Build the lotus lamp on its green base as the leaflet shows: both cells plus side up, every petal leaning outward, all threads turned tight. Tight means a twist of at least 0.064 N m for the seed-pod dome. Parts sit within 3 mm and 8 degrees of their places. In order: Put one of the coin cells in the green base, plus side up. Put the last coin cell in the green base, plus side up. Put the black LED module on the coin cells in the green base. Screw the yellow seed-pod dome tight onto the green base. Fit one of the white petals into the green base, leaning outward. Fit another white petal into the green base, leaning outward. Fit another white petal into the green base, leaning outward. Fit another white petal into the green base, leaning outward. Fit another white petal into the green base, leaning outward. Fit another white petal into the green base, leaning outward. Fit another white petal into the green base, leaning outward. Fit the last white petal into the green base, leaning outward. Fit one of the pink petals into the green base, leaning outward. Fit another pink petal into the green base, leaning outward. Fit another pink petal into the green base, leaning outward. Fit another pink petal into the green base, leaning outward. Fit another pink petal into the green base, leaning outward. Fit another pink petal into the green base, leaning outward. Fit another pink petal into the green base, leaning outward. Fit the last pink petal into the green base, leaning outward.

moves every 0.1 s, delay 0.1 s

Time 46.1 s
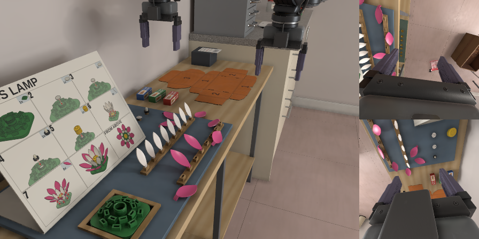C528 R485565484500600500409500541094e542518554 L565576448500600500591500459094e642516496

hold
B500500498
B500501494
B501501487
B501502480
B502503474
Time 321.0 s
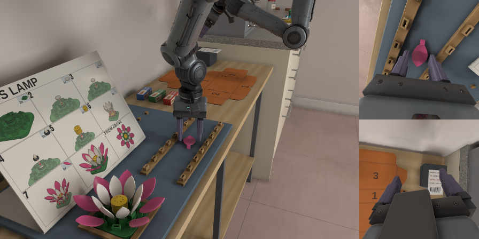C528 R526584641452579539520467592094e621575576 L507628452500600500400500510046e513508395

L500505499500500500500
L501502500
hold
hold
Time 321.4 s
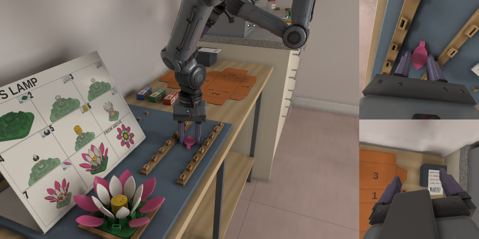C528 R526584641452579539520467592094e621575576 L507631452500600500400500510038e513509396

hold
hold
L500498500
L500495500
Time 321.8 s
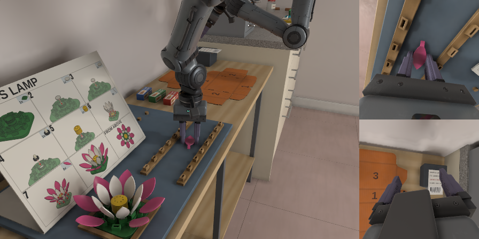C528 R526584641452579539520467592094e621575576 L507631452500600500400500510031e513509396

L499492500
L499491500
L497490498502497499500
L494490495504493499500
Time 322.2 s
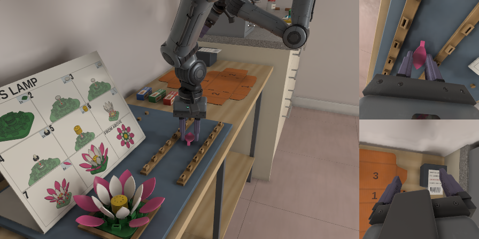C528 R526584641452579539520467592094e621575576 L507628452500600500400500510031e513507395

L487491489508487500500
L481492484513480501500
L474492478517474503500
L468492474519470505500
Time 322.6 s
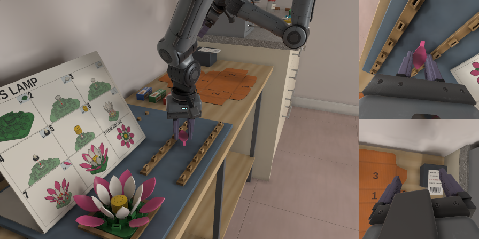C528 R526584641452579539520467592094e621575576 L500623446497599515401500485031e516497391

L464492471519467507500
L462492469519466509500
L462492467517467512500
L463491467515467514500
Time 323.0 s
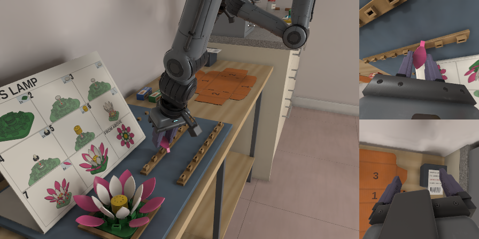C528 R526584641452579539520467592094e621575576 L486620435478591534416500445031e520486389

L466492469513470514500
L471495473510474513500
L479498479507480510500
L488501485504487508500
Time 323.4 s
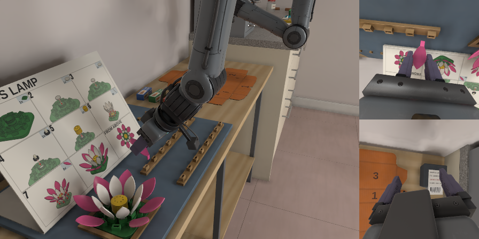C528 R526584641452579539520467592094e621575576 L472617422446577533448500415031e520489389

L496504491502493505500
L502505496
L502504499500499500500
hold
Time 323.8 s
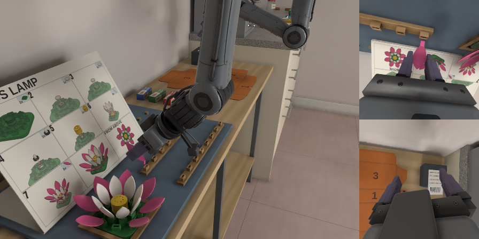C528 R526584641452579539520467592094e621575576 L469618418436571529459500409031e520494389

hold
hold
L501501500
L502502499
hold
